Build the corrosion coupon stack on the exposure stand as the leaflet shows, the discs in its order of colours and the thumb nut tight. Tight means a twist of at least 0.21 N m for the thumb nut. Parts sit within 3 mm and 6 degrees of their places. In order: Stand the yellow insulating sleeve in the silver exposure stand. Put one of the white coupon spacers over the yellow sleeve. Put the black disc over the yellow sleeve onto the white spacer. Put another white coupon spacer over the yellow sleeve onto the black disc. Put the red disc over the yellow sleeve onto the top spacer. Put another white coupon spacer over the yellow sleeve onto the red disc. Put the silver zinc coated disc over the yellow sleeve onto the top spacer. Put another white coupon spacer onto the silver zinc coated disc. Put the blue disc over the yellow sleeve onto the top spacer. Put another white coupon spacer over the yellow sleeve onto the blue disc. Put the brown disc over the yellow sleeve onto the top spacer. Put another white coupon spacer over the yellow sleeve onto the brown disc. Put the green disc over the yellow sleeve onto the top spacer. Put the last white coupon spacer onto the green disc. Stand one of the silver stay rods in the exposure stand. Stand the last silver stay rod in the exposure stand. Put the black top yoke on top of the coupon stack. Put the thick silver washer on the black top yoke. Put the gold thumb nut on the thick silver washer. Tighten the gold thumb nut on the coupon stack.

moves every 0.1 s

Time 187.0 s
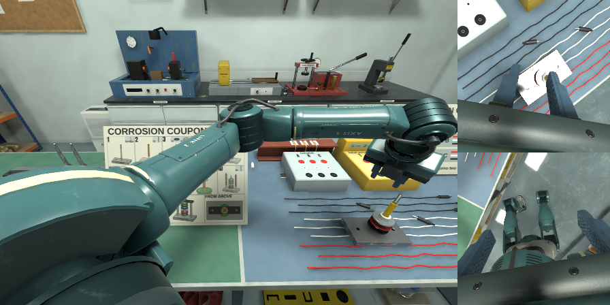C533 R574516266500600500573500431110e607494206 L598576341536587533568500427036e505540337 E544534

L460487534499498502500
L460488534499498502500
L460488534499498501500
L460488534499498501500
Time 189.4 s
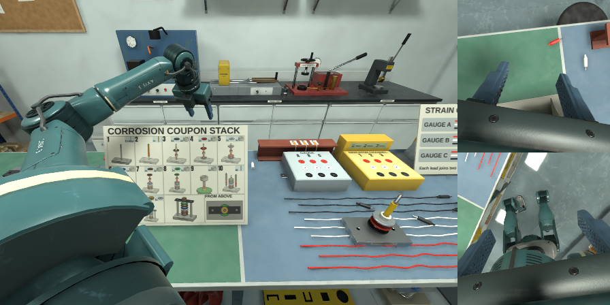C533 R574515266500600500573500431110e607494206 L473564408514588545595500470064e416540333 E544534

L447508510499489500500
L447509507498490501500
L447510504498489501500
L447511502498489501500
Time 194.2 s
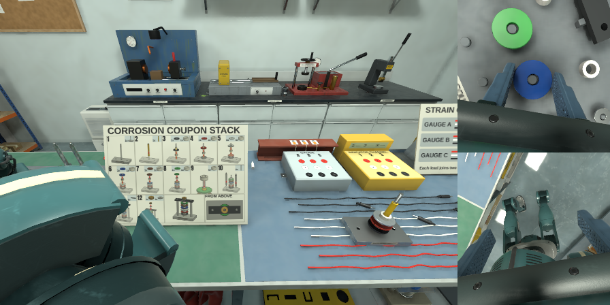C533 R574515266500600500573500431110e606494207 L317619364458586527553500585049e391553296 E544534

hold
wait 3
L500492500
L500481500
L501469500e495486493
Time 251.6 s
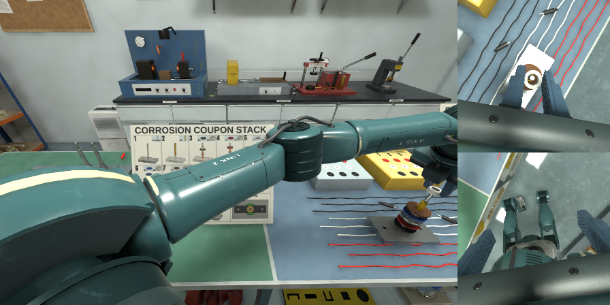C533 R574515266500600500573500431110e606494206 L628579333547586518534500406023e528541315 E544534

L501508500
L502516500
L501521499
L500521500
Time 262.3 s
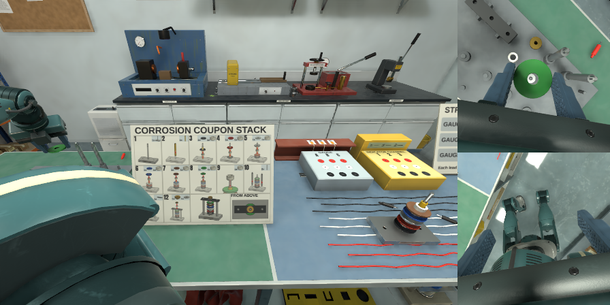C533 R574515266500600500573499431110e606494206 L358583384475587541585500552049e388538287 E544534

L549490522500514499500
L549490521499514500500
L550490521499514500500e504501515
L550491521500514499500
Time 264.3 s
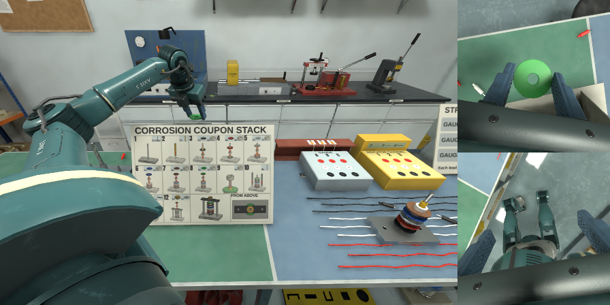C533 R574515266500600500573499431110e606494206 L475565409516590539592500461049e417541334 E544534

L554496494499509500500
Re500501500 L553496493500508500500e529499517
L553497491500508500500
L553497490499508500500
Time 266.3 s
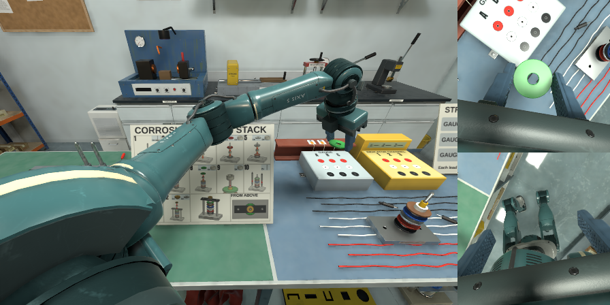C533 R574515266500600500573499431110e606494207 L585570367540590519542500409049e491542345 E544534

L540509464501512496500
L539510464501512497500
L539510463501511497500
L539509463501509497500
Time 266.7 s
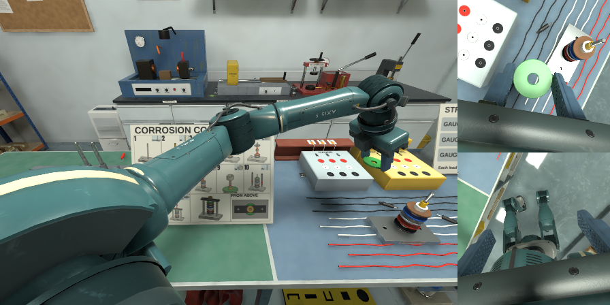C533 R574515266500600500573499431110e606494206 L603574350547587513526500403049e503545339 E544534

L539508464501507498500
L537508465500505499500
L534506468500503499500
L526504476500502499500
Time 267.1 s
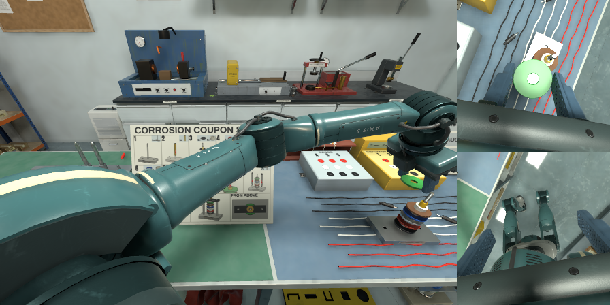C533 R574515266500600500573499431110e606494207 L619577336549587510519500402049e517545328 E544534

L517503484
L508501492
L502500498
hold
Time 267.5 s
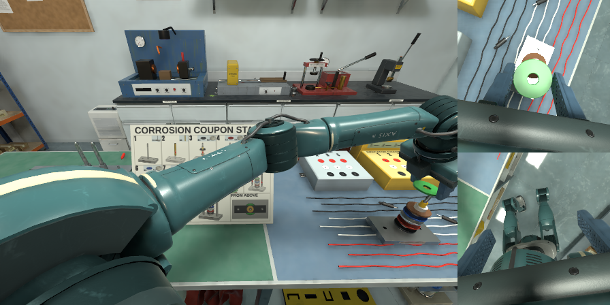C533 R574515266500600500573500431110e606494207 L622578333549586510519500402049e521544324 E544534

hold
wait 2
B504496500
B511490501
B514488502
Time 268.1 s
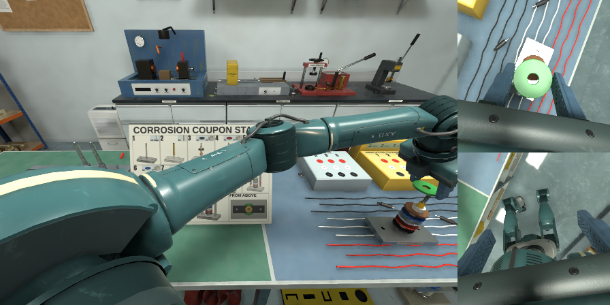C533 R574515266501600500573499431110e607494207 L622577333550586510519500402049e522544324 E544534

B510491501
hold
hold
hold
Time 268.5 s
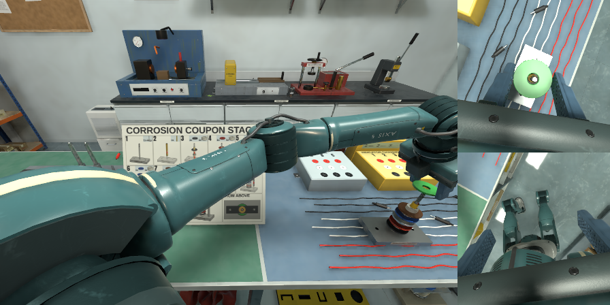C533 R574515266500600500573500431110e607494207 L622578333549587509519500402049e521544324 E544534

hold
hold
hold
hold
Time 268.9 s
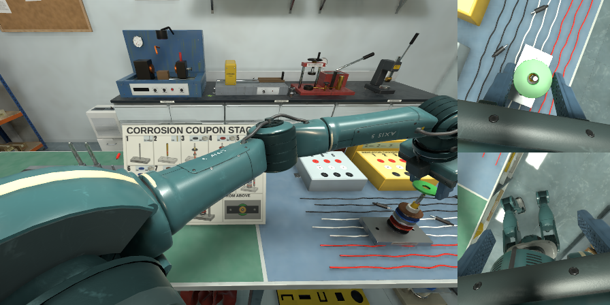C533 R574515266500600500573500431110e606494207 L622578333549587509519500402049e521544324 E544534

L500503499
L500505498
L500506497
L500505497
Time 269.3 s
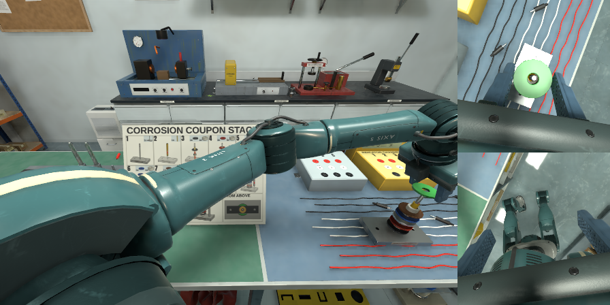C533 R574515266500600500573500431110e606494206 L622580332549587509519500402049e521545324 E544534

L500503498
hold
L500500500
hold
L500501500
L501506500
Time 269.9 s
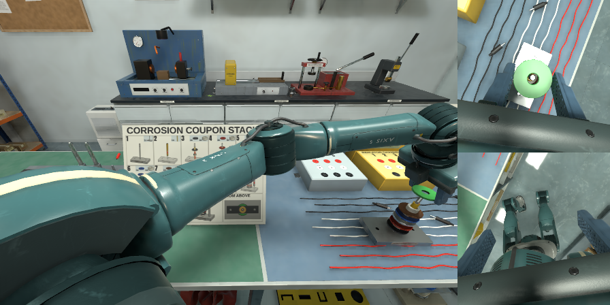C533 R574515266500600500573500431110e606494206 L622581332549587509519500402049e521546324 E544534

L502512500
L501518500
L500520500
L500517500
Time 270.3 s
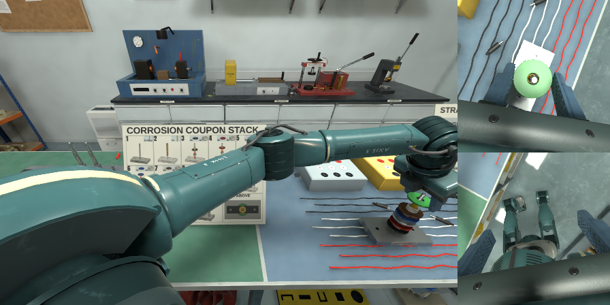C533 R574515266500600500573500431110e606494206 L622588332549587509519500402049e521549324 E544534

L499513500
L500510500
L500509500500500500514
L500506499500500500513
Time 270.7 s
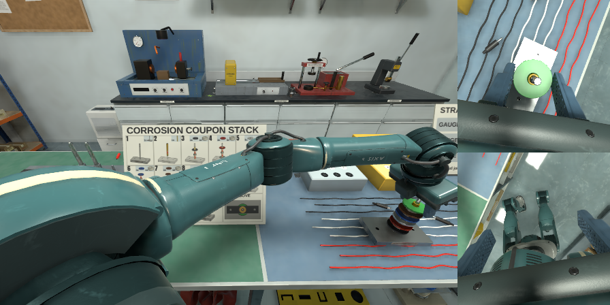C533 R574515266500600500573500431110e606494206 L622593332549586510519500402051e520552324 E544534

hold
hold
hold
hold
L500492500
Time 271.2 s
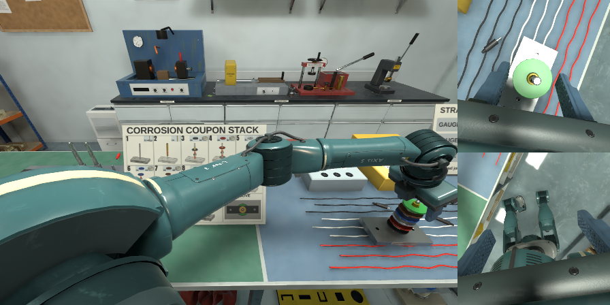C533 R574515266500600500573500431110e606494206 L622593332549587510519500402062e520552324 E544534

L500481501
L499467501
L497458501
L487458505500496500500
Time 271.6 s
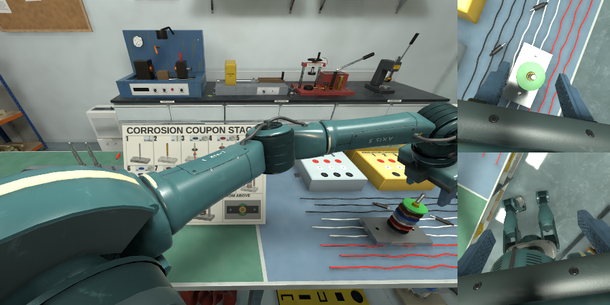C533 R574515266500600500573500431110e606494207 L621578332549586510520500402062e520545325 E544534

L476463509500492500500
L466468513500490500500
L459472516500488501500
L455475517500486501500
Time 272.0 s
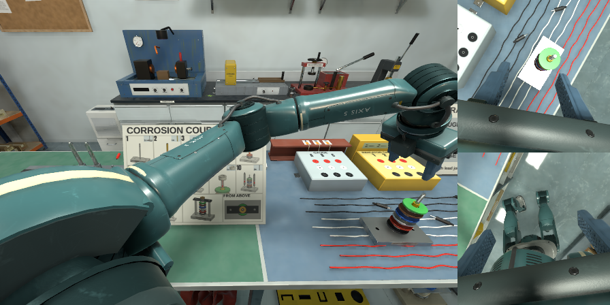C533 R574515266500600500573500431110e606494206 L605564338547586518536500407062e510539334 E544534

L454475517500487500500
L453476517500488500500
L453478517500489501476
L452481517500491501500
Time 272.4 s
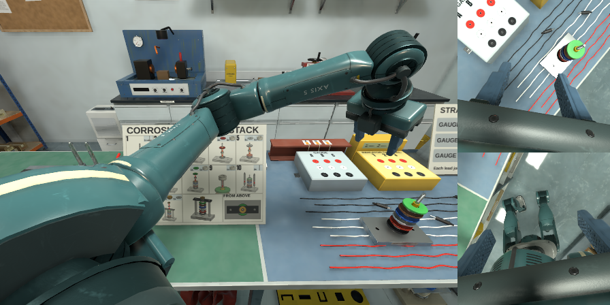C533 R574515266500600500573500431110e606494207 L584554345543586526552500414055e494536343 E544534

L451483517499493501500
L451486518499496501500
L451489518500498501500
L450492518500500500500
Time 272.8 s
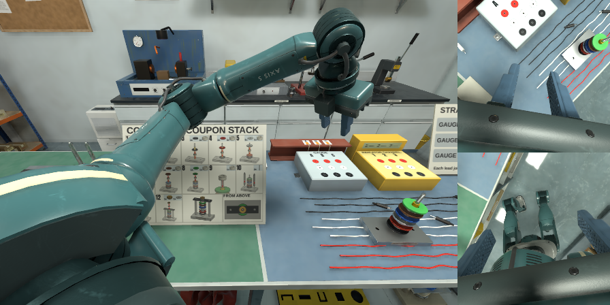C533 R574515266500600500573500431110e606494206 L562548353542586529556500417038e476535348 E544534

L449495518499502500500
L449497518499503501500
L450498518500504501500
L450499518500505501500
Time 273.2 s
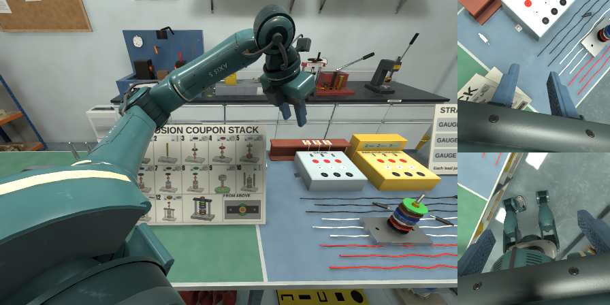C533 R574515266500600500573500431110e606494207 L540546361543586526552500415038e454537349 E544534

L450499518500504500500
L450499517500503500500
L449499516
L449499516499499501500
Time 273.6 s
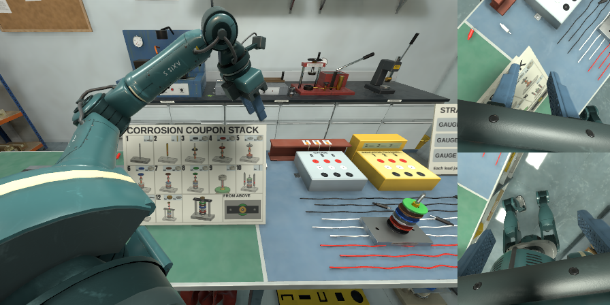C533 R574515266500600500573500431110e606494206 L517546368544586525549500413038e433539343 E544534

L449500516499497501500
L449500516500496500500
L448499516500495500500
L448499515500493500500
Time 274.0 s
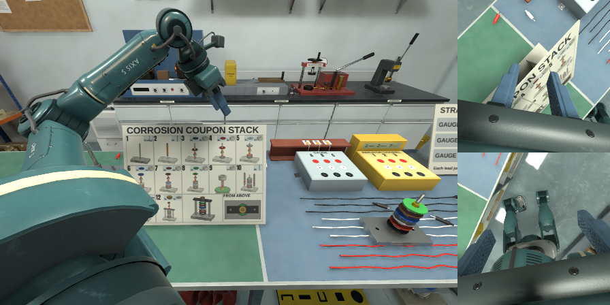C533 R574515266500600500573500431110e606494207 L494545375542586528555500416038e416539333 E544534

L448500515500491501500
L448500514500489501500
L447500514500487500500
L447500514500486500500
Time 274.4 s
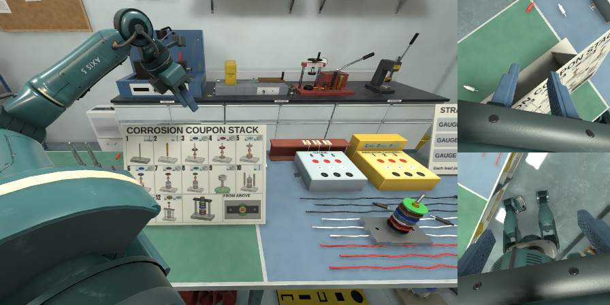C533 R574515266500600500573500431110e606494207 L470545381537586535569500428038e403538321 E544534

L447501513500485501500e483500478
L446502512500484501500
L446503511500483500500
L446504510500483500500
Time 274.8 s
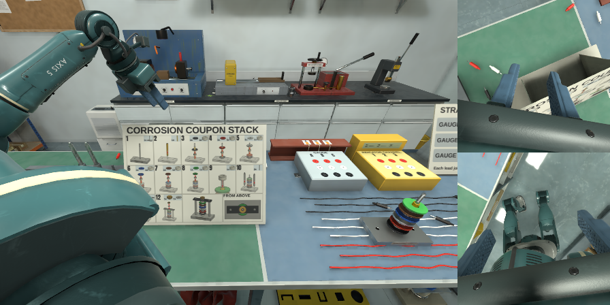C533 R574515266500600500573500431110e606494207 L446547386527586543585500447038e396537310 E544534

L446506509500484501500
L446508508500484501500e491501482
L446510507500483500500
L446512505500482500500
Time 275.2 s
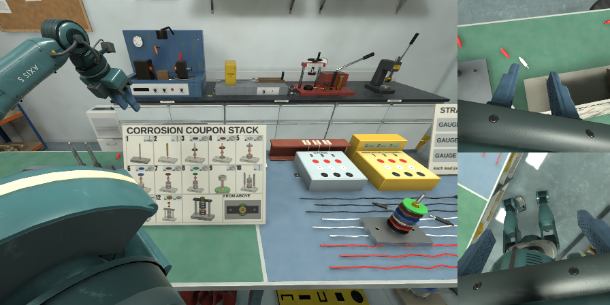C533 R574515266500600500573500431110e606494206 L422551389516587548595499470038e392537301 E544534

L446513503500482501500
L447514502500483501500
L448516501500483500500e495504485
L448519500500483500500
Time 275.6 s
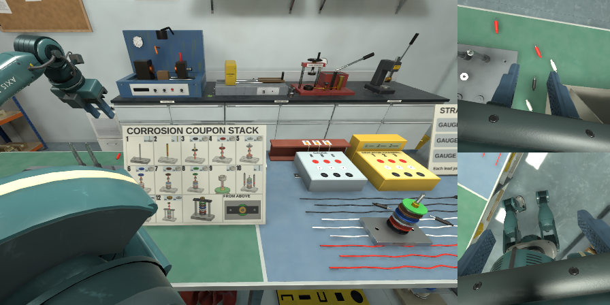C533 R574516266500600500573500431110e606494206 L398558390503587550600499496038e389537294 E544534

L448520498500483501500
L449521497500483501500
L450522496501483501500
L450523496501483501500e498505496
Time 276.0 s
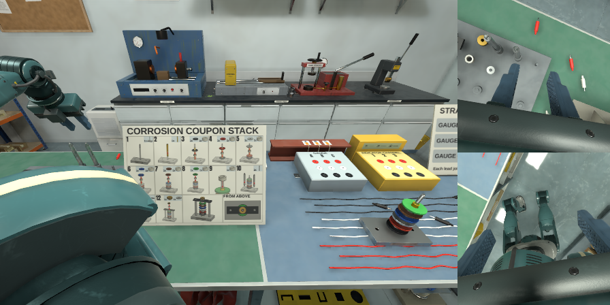C533 R574516266500600500573500431110e607494206 L376568388489587549598500522038e388538289 E544534

Re499501500 L450523495500483500500
L451524495500483500500
L451524495500483501500
L454527496500484501500
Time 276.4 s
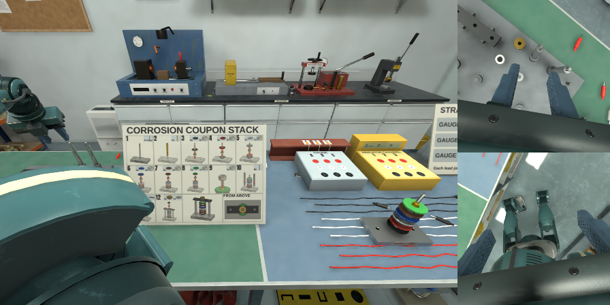C533 R574515266500600500573500431110e606493206 L354579386477587544589500547038e388540290 E544534

L458532496500486500500
L463538497501488500500
L469542497501490501500
L478544498500494501500
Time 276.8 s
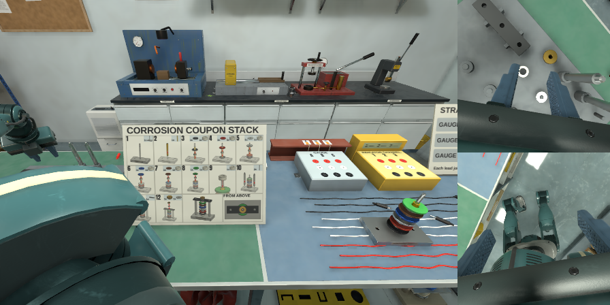C533 R574515266500600500573500431110e606493206 L338596384470587540579500561038e390544295 E544534

L485543499500496500500
L492534500
L496523500
L499511500
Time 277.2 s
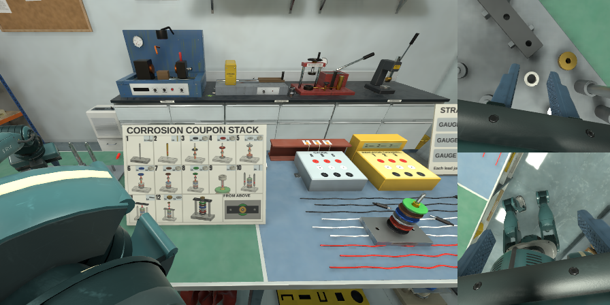C533 R574515266500600500573500431110e606493206 L335610384469587539578500563038e392549300 E544534

L500503500
hold
hold
L501505500
L502510500
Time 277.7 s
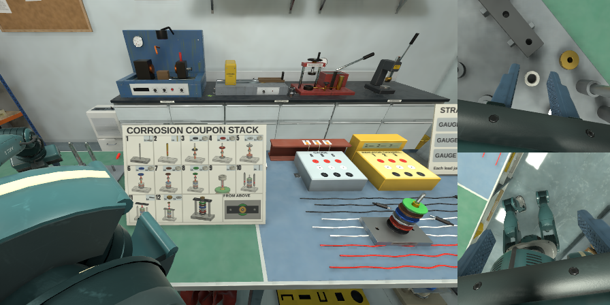C533 R574515266500600500573500431110e606493206 L335611384469587539578500563038e392550300 E544534

L501514501e503510501
L501517501
L501516500
L501511500
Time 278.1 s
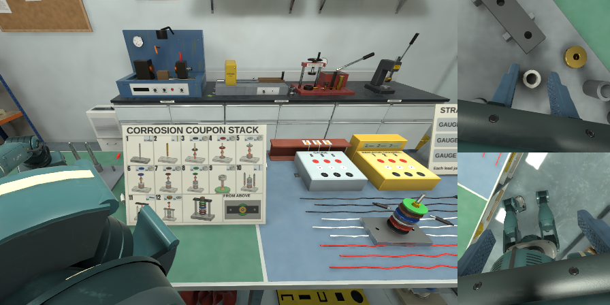C533 R574515266500600500573500431110e606493206 L335618384469587539578500563038e393554301 E544534

L500505499
hold
hold
L500500500500500500476
hold
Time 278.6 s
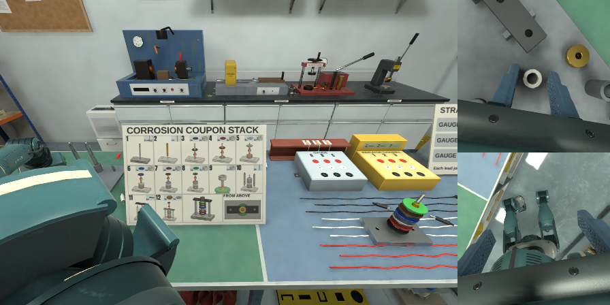C533 R574515266500600500573500431110e606493206 L335619384469587539578500563036e393555302 E544534

hold
hold
hold
hold
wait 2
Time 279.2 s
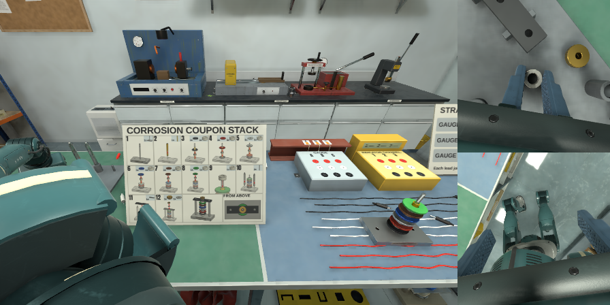C533 R574515266500600500573500431110e606493206 L335619384469587539578500563023e393555302 E544534

L500492500
L500482500
L500469500
L503458501500501500500
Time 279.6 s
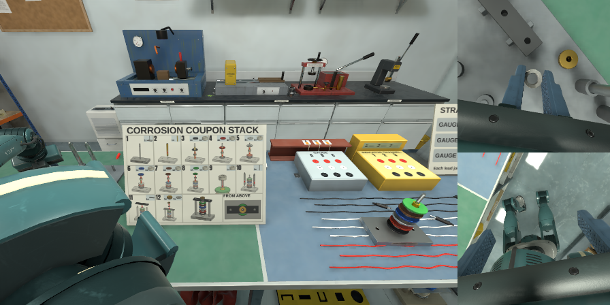C533 R574515266500600500573499431110e606493206 L335609384469587539578500563023e392551300 E544534

L512454501499503500500
L522455502499505499500e494483486
L532459504499507499500e495488486
L539464506498510499500e496489489
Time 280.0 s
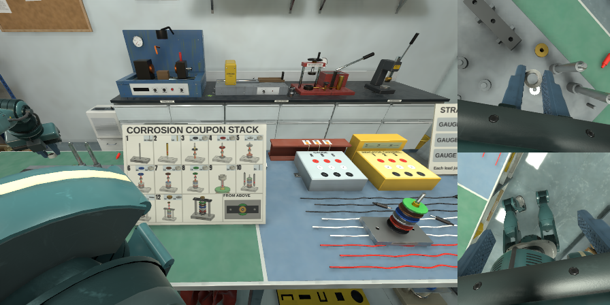C533 R574515266500600500573500431110e606493207 L346589385473587540583500555023e389543294 E544534

L544471509498511499500e499491496
L548478512498511498500
L551484514499511499500
L552487515499511499500
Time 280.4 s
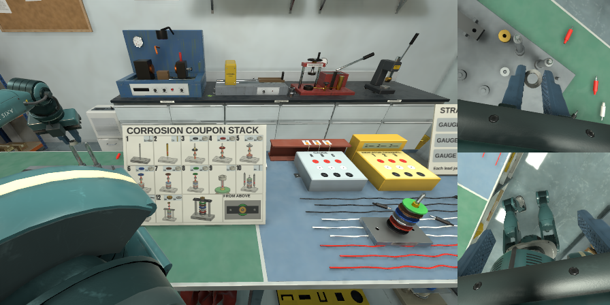C533 R574515266500600500573499431110e606493206 L368580391481589542591501541023e389539293 E544534

L551488516499512499500e504498513
L551488517499512499500e505501515
L551488516499511499500e506501517
L551488516499511499500
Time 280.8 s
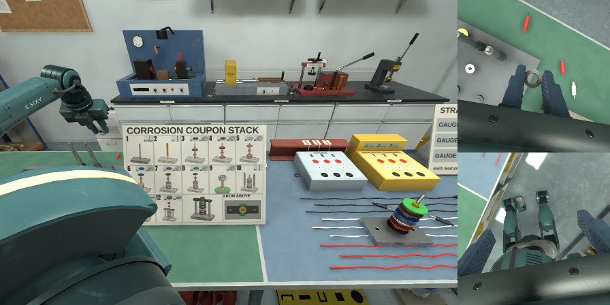C533 R574515266500600500573499431110e606493206 L391574398489589543597500524023e391539300 E544534

L551489515498511500500
L551489515498511500500
L551490513499511499500
L552490511499512499500
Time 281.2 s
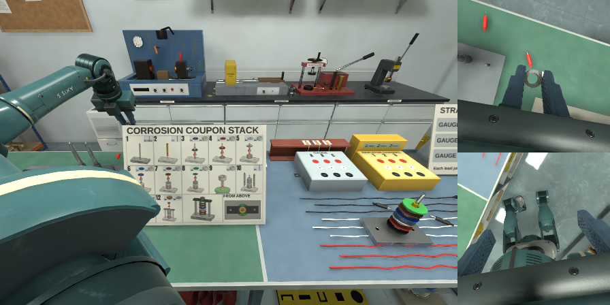C533 R574515266500600500573499431110e606494206 L413569404497590543600500507023e396538309 E544534

L552490510500512500500
L553491509500511500500
L553492507499511500500
L553493505499512500500
